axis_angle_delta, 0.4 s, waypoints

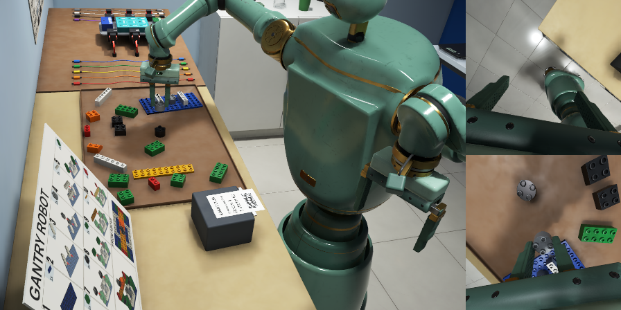R 361 -462 888, 1 1 -100, 84 -55 0, 31. L 360 355 1058, 0 0 -100, 9 -100 0, 110. Base. Camera 943 635 1563, -52 -64 -57, -81 58 9

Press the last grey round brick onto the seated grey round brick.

right position: -7.3 -6.7 0.1; rotation: -0.05 0.01 -1.00 5.9; gripper: 2.0
left position: 0.0 0.0 0.0
base: 0.0 0.0 0.0
